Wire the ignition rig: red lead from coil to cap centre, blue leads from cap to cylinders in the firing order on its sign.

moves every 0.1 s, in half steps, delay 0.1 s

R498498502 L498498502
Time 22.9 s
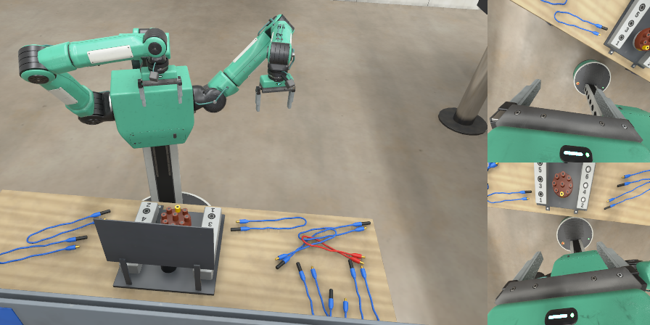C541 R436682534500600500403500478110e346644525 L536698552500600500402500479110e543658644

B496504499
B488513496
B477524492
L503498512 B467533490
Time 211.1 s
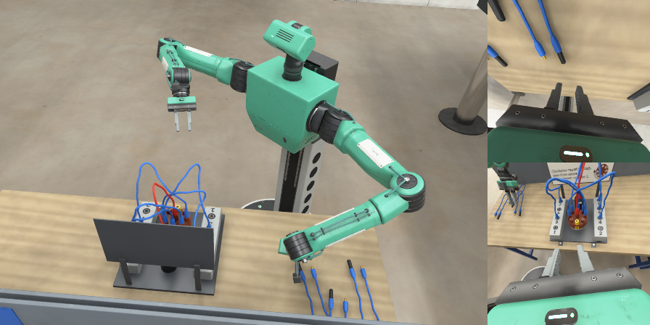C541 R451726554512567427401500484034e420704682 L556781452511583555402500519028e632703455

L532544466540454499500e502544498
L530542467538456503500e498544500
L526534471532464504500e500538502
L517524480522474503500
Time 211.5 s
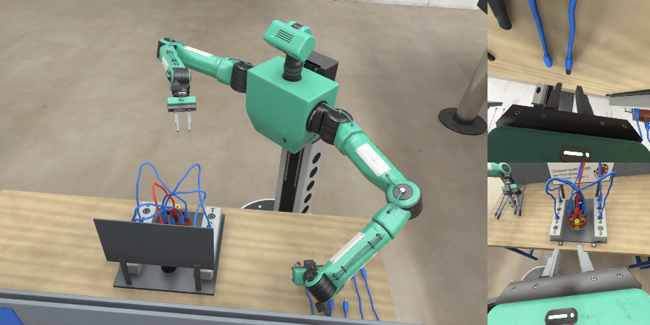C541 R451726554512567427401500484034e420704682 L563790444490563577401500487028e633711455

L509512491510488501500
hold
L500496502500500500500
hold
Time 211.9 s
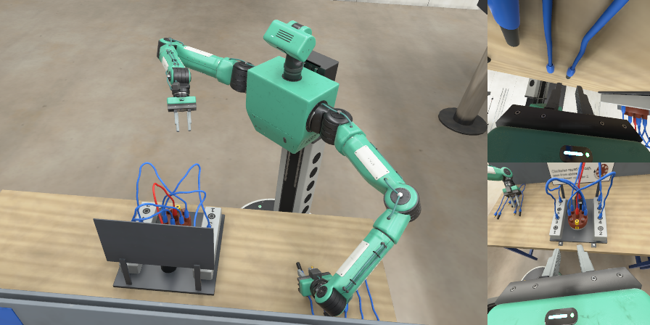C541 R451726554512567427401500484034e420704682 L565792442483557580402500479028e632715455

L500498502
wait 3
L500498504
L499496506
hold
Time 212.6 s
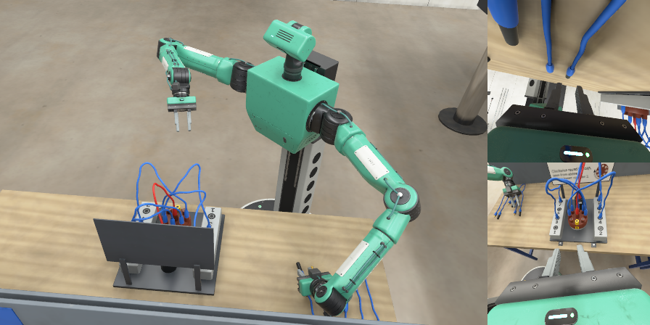C541 R451726554512567427401500484034e420704682 L564792442483557580402500479028e632715455

hold
hold
L500504502
L500512504
L501518508500502502500
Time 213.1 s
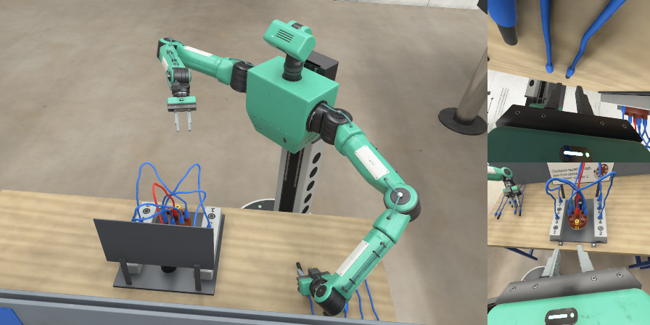C541 R451726554512567427401500484034e420704682 L564793443483557580402500479028e632715455

L501524510
L501526508498502500500
L499526508498502500500e490522497
L499520506
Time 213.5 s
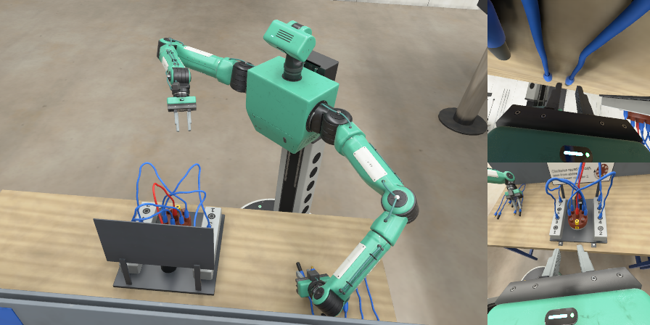C541 R451726554512567427401500484034e420704682 L564798444484558580402500480028e631717454

L501514506
L502506504
hold
L500498502500502500500
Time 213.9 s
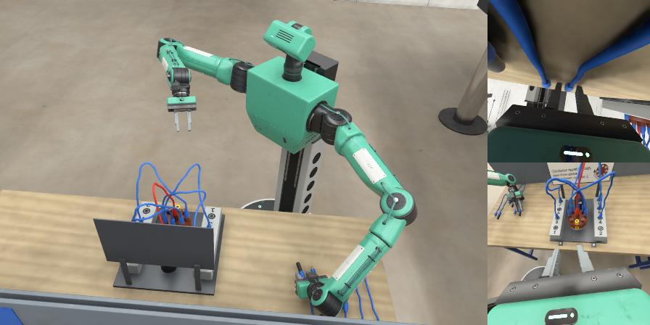C541 R451726554512567427401500484034e420704682 L564801445484558580402500480028e631719455

hold
L500498502500500500500
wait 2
L502496500
L502496498500500500472
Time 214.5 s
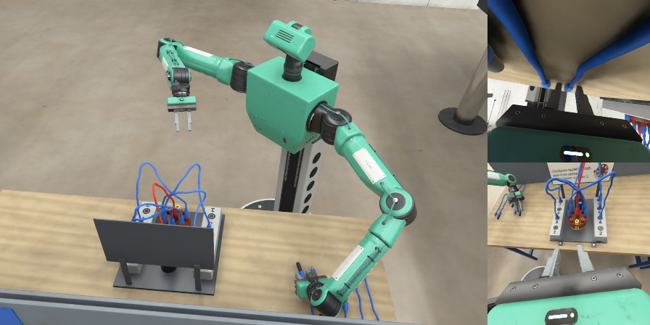C541 R451726554512567427401500484034e420704682 L564801445484558580402500481028e630719454

hold
L500498500
hold
hold
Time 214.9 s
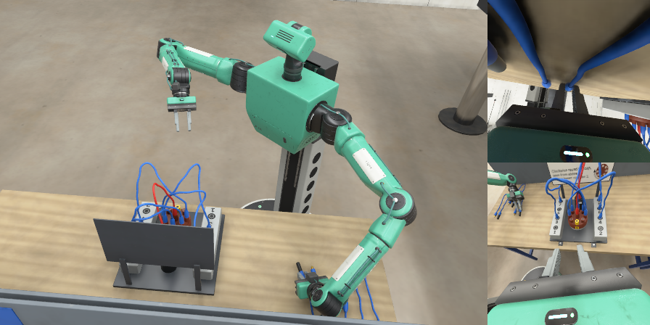C541 R451726554512567427401500484034e420704682 L564801444484557580402500481015e630719454

hold
L502482502496502500500
L502464500490502497500
L502442496482500496500
L503428492476500495500
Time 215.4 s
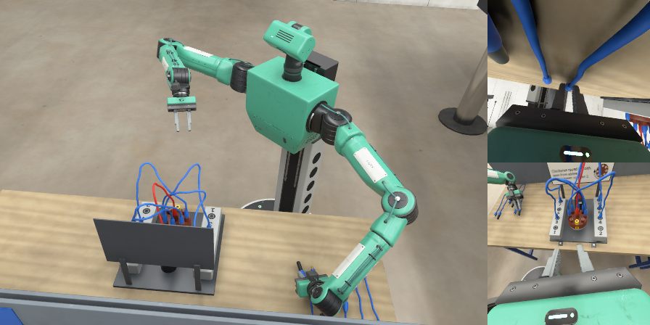C541 R451726554512567427401500484034e420704682 L564798444485560579402500482015e632718455

L506416487472500495500
L506412483470500494500
L507410479469500492500e532468518
L505410474467500492500e526470515
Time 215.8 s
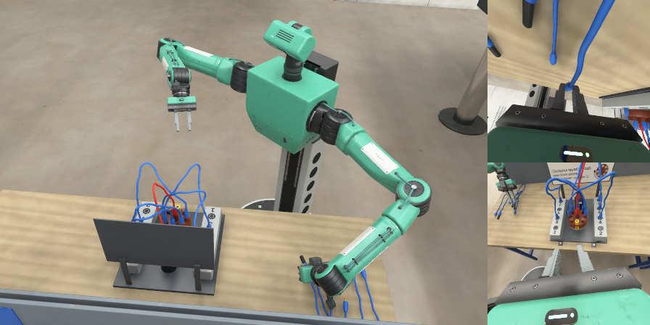C541 R451726554512567427401500484034e420704682 L565782441487575565402500481015e642711459

L505410474467500492500e521476513
L507410475466500494500e515480510
L507408473468500494500
L507408475470500494500
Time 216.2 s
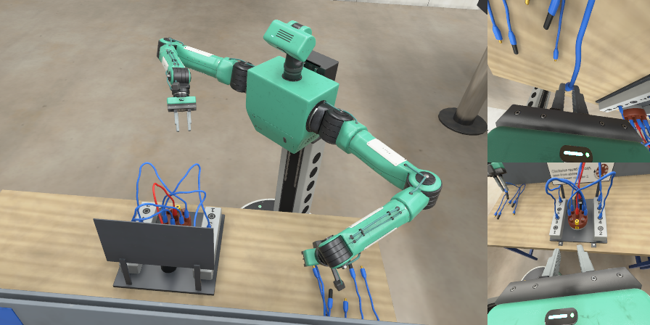C541 R451726554512567427401500484034e420704682 L566763435491589545402500481015e648706462

L507406475471500492500
L507406475473500493500
L507406475472500495500
L507406475474500495500
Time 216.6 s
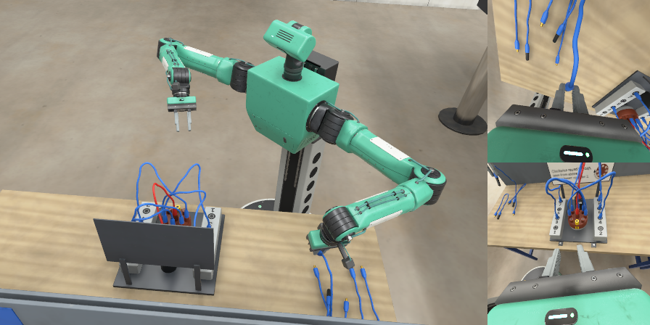C541 R451726554512567427401500484034e420704682 L567741428495597523402500481015e649702463

L507406475474502495500
L505406474476502495500e481466494
L505406476478500495500e479462493
L507404477478500495500e477464493
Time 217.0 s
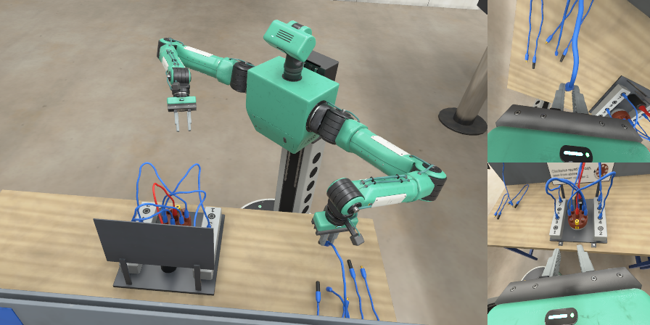C541 R451726554512567427401500484034e420704682 L568724423498600507402499482015e646697463

L507404477480500496500e475466493
L507404477480500496500e474464495
L505404476482500496500e474450499
L505408478484500496500e477440505
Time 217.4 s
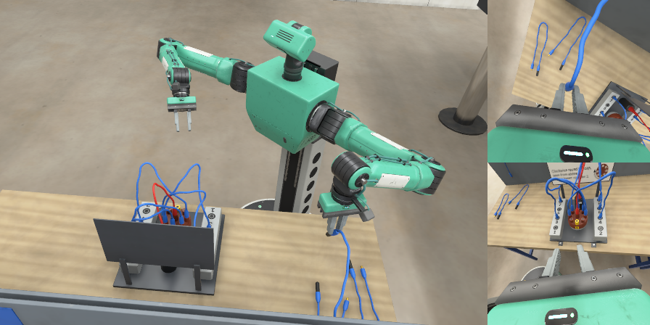C541 R451726554512567427401500484034e420704682 L569704417501600493402499482015e642690462

L504424484486500496500e481444508
L503444488490500499500e487458508
L503470494494500499500
L502488498
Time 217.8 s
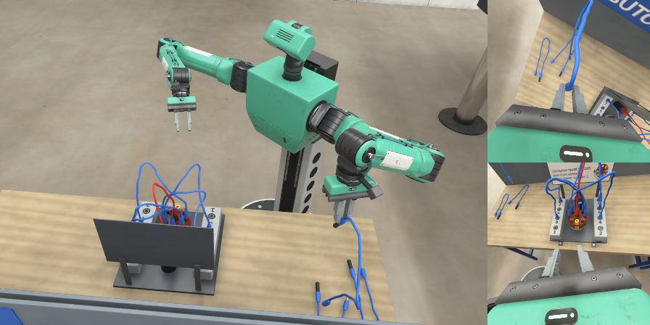C541 R451726554512567427401500484034e420704682 L570688413503599484402500482015e639679463

hold
hold
hold
L502498504
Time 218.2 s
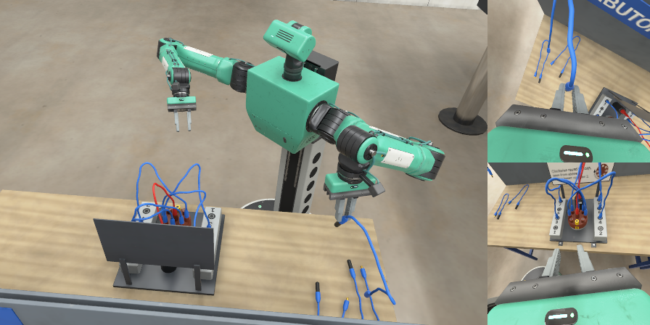C541 R451726554512567427401500484034e420704682 L570687412503598483402500482015e638678463

hold
hold
hold
hold
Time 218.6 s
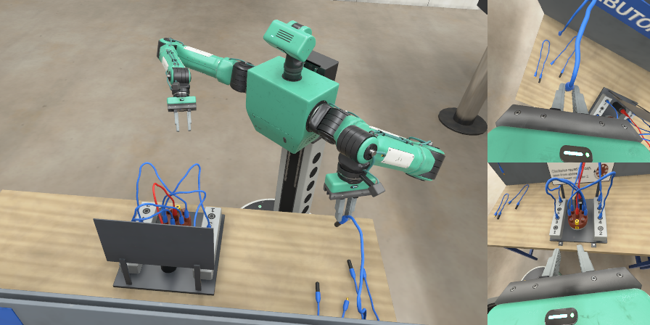C541 R451726554512567427401500484034e420704682 L570687412503598483402500482015e638678463

hold
hold
hold
hold
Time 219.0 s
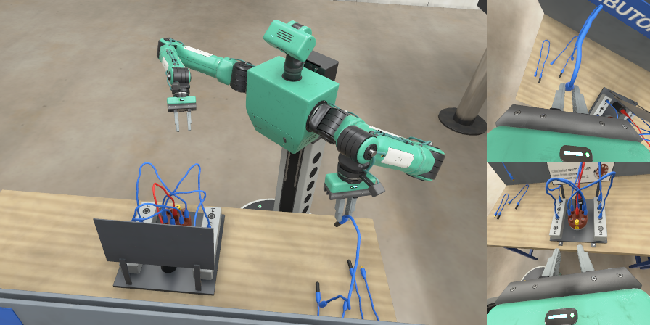C541 R451726554512567427401500484034e420704682 L570687412503598483402500482015e638678463

hold
hold
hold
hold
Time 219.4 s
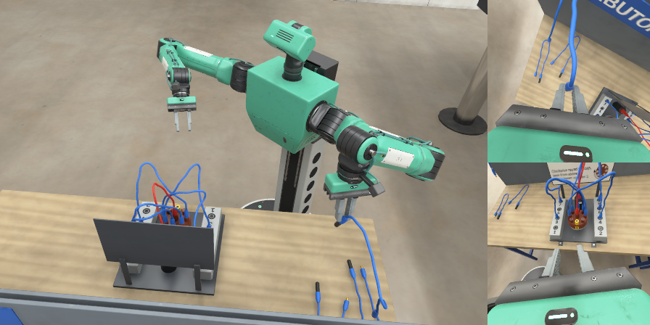C541 R451726554512567427401500484034e420704682 L570687412503598483402500482015e638678463

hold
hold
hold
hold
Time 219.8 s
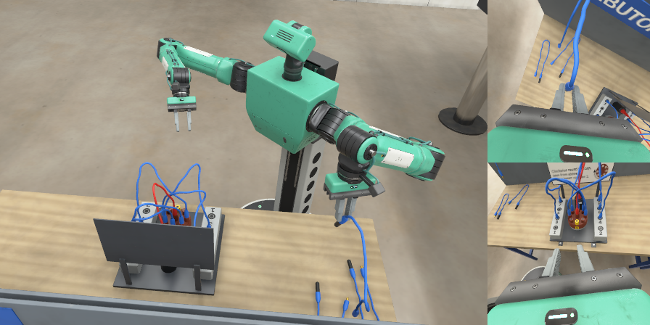C541 R451726554512567427401500484034e420704682 L570687412503598483402500482015e638678463

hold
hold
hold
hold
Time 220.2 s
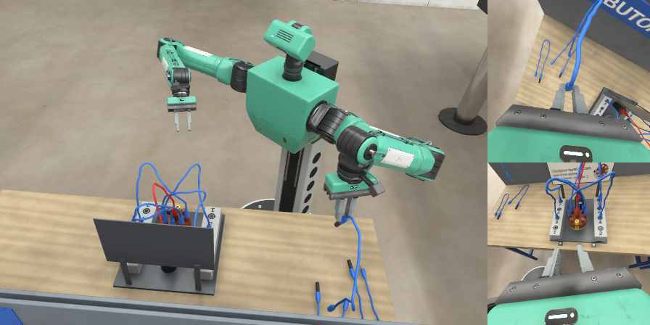C541 R451726554512567427401500484034e420704682 L570687412503598483402500482015e638678463

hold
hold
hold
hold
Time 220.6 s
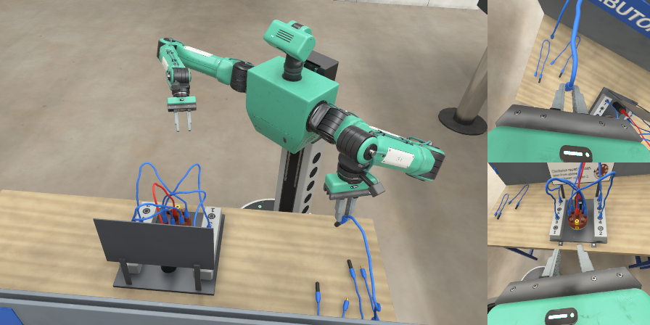C541 R451726554512567427401500484034e420704682 L570687412503598483402500482015e638678463

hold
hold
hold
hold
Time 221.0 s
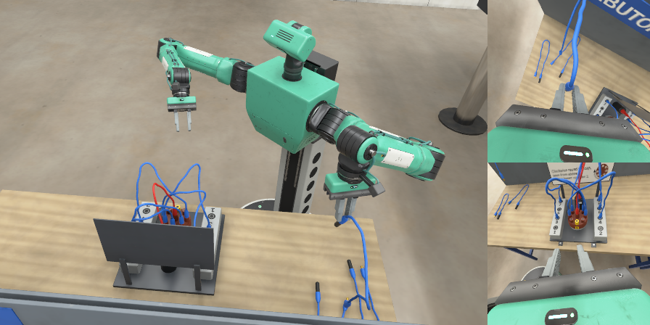C541 R451726554512567427401500484034e420704682 L570687412503598483402500482015e638678463

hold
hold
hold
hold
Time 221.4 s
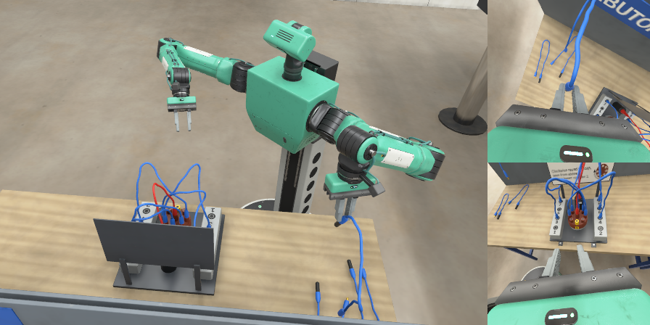C541 R451726554512567427401500484034e420704682 L570687412503598483402500482015e638678463

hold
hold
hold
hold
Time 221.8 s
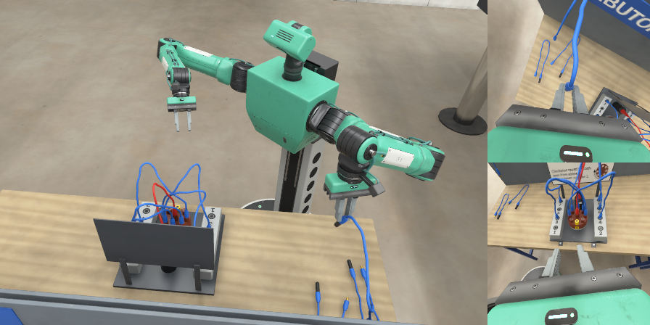C541 R451726554512567427401500484034e420704682 L570687412503598483402500482015e638678463

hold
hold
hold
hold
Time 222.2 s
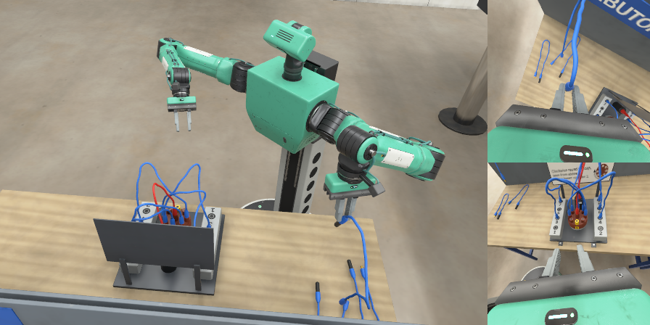C541 R451726554512567427401500484034e420704682 L570687412503598483402500482015e638678463

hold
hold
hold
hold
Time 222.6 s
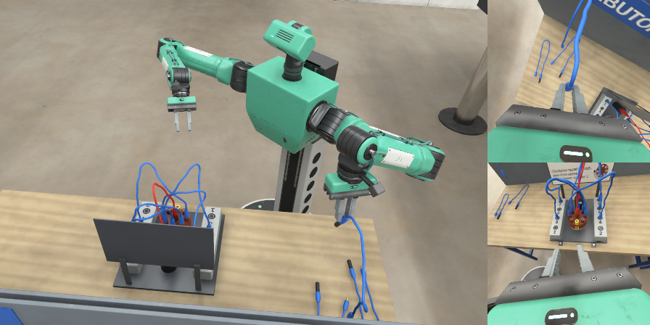C541 R451726554512567427401500484034e420704682 L570687412503598483402500482015e638678463

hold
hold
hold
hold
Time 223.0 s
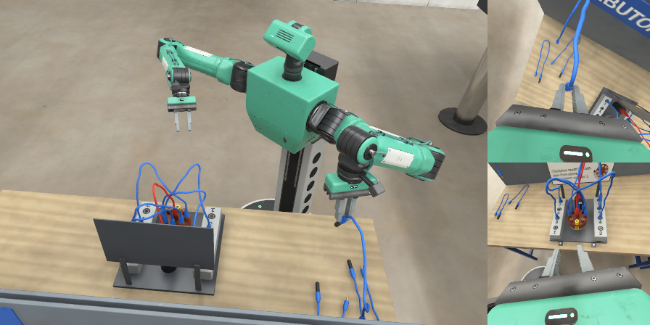C541 R451726554512567427401500484034e420704682 L570687412503598483402500482015e638678463

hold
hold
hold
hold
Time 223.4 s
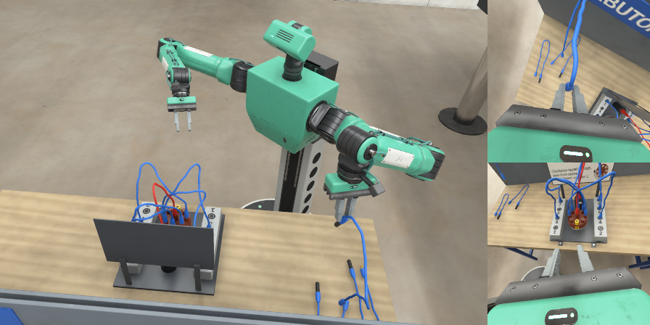C541 R451726554512567427401500484034e420704682 L570687412503598483402500482015e638678463

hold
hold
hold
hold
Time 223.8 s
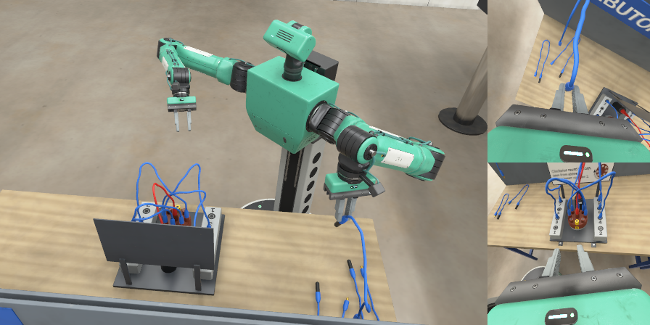C541 R451726554512567427401500484034e420704682 L570687412503598483402500482015e638678463

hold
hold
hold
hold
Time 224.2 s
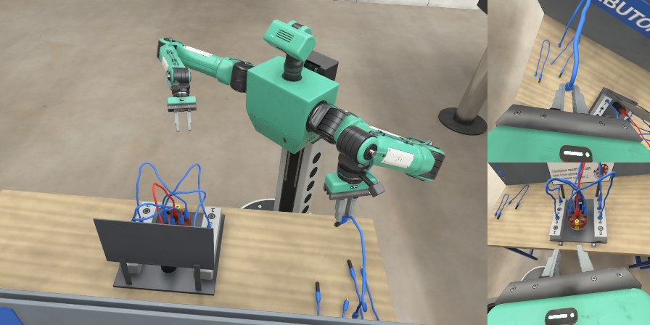C541 R451726554512567427401500484034e420704682 L570687412503598483402500482015e638678463

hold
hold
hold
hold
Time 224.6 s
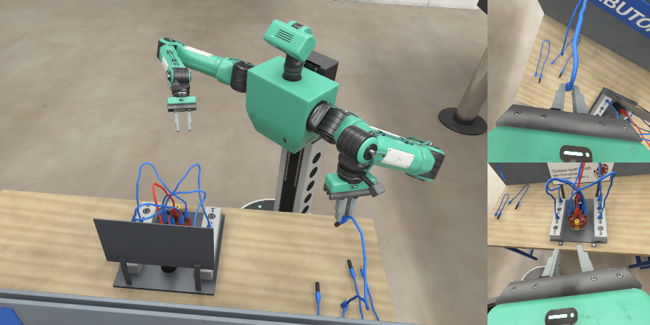C541 R451726554512567427401500484034e420704682 L570687412503598483402500482015e638678463

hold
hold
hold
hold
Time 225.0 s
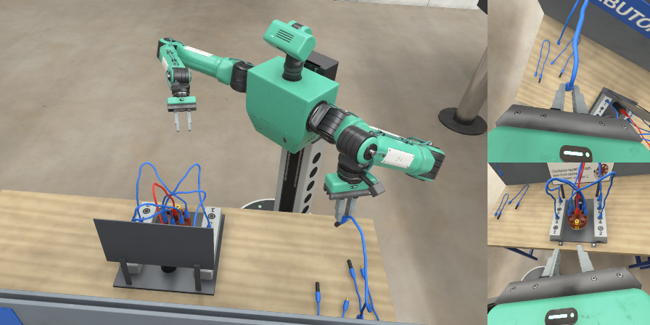C541 R451726554512567427401500484034e420704682 L570687412503598483402500482015e638678463

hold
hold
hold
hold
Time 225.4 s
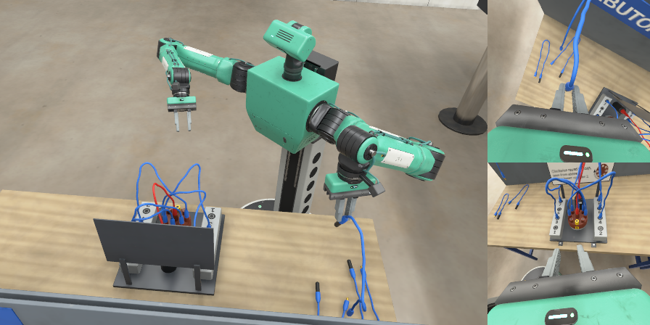C541 R451726554512567427401500484034e420704682 L570687412503598483402500482015e638678463

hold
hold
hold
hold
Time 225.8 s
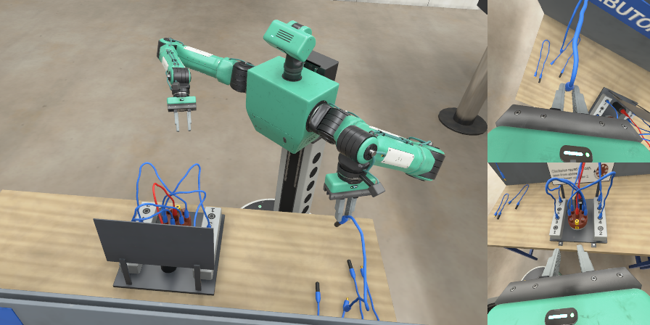C541 R451726554512567427401500484034e420704682 L570687412503598483402500482015e638678463

L500496504
L496496516498510500500e502492504
L490494529498520500500e507488509
L487492539500528500500e507492507
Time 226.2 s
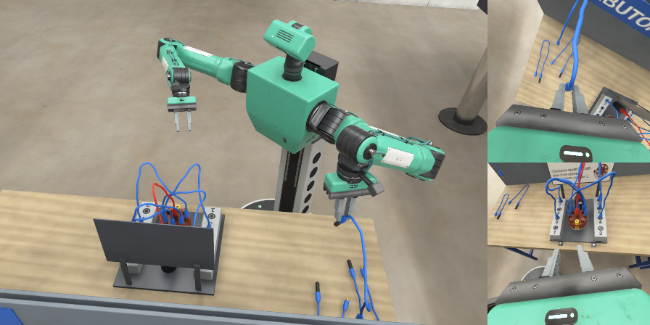C541 R451726554512567427401500484034e420704682 L570687413503598483401500484015e639678464

L485490542500532502500e506498503
L482492548500536500500e506500503
L479490556500542500500
L476488566500548500500
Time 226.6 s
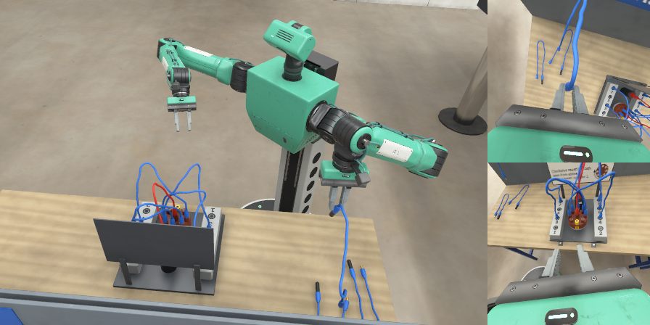C541 R451726554512567427401500484034e420704682 L566686422499598482400500507015e641677465

L473488571500552502500
L471486577500558500500
L470486581502560500500
L468488583502562500500e496490502
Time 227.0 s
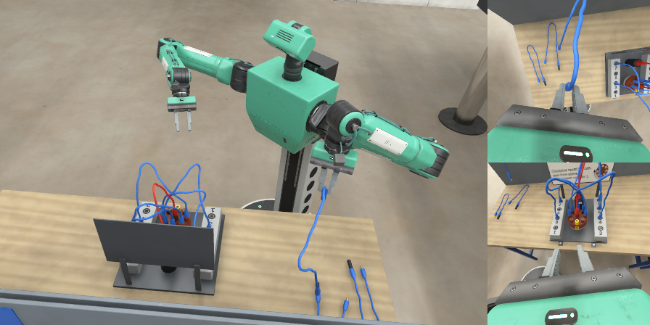C541 R451726554512567427401500484034e420704682 L561684436492598484410500543015e642678465

L468488583500562500500e496486503
L470486585500564502500e490486501
L470486585502562502500e486486498
L470486583502562500500
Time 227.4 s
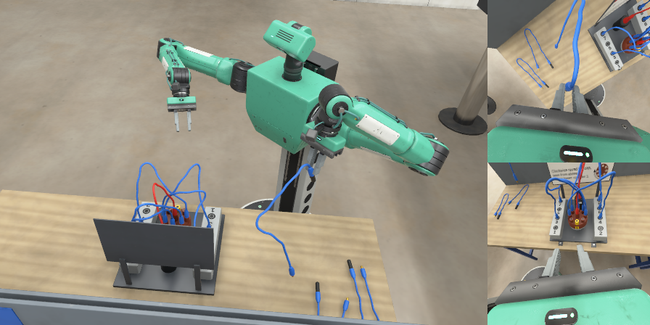C541 R451726554512567427401500484034e420704682 L554682453486598489439500579015e641676466

L470488583500562500500
L470488585500562500500
L470486585500562502500
L470486583502562502500e470476498
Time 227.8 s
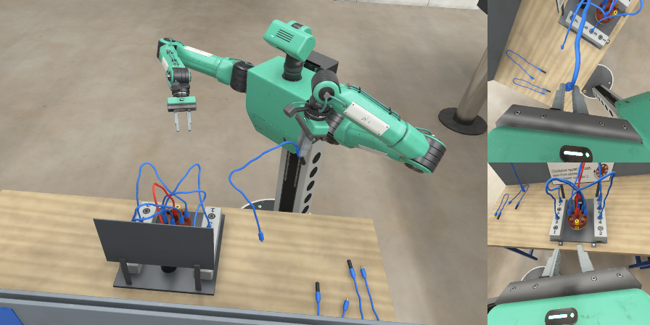C541 R451726554512567427401500484034e420704682 L547679471483599496480500598015e636672465

L470488583502562500500e466472500
L466486581500562500500e456468499
L460486578500562502500
L455484573502560502500
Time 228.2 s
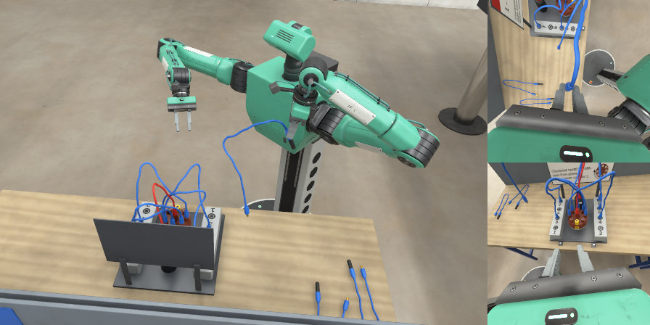C541 R451726554512567427401500484034e420704682 L539677490484599505531500595015e626665465

L450484566502558500500
L441484557500556500500e420468498
L432484546500550500500e417468502
L427482538502546502500e413474504
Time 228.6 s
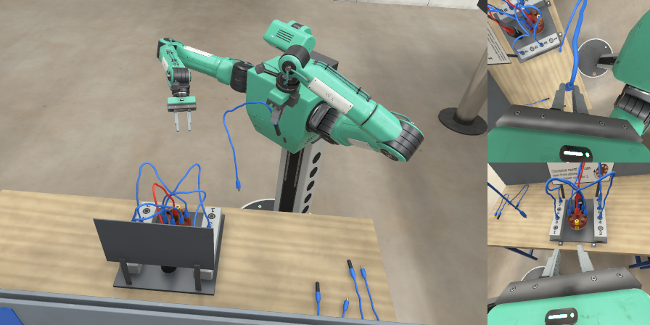C541 R451726554512567427401500484034e420704682 L530674502487599511563500577015e614660464

L426484527502540502500e413482504
L431486518500534502500e419486504
L436486510500528502500e425488507
L441488503500522500500e435492508
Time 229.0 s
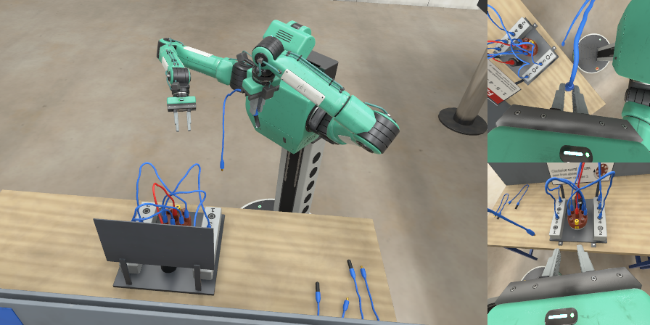C541 R451726554512567427401500484034e420704682 L514671508491599515584500555015e596655465

L448490498500516500500
L459492493500510502500
L469492492
L483494494502502502500
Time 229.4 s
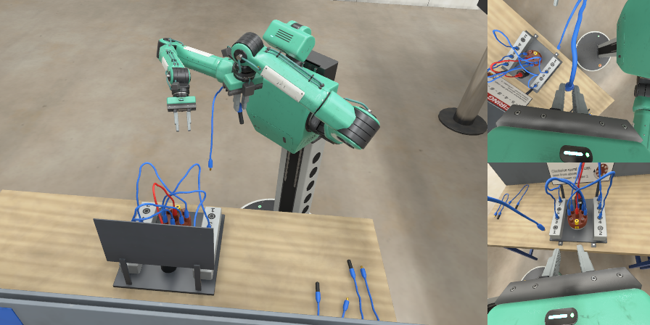C541 R451726554512567427401500484034e420704682 L502669508493599515590499544015e584654467

L490496497
hold
L502498500500500500500
hold
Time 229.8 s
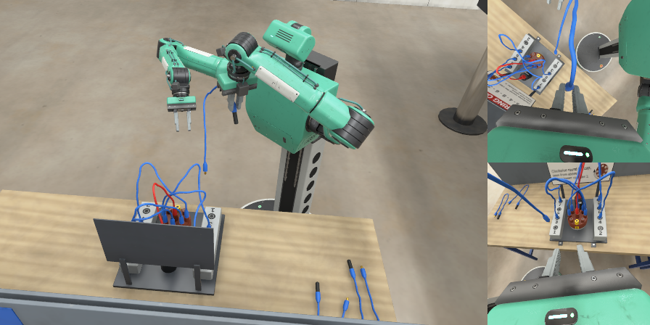C541 R451726554512567427401500484034e420704682 L498668507493598516590500543015e581654468

hold
hold
hold
L506498499
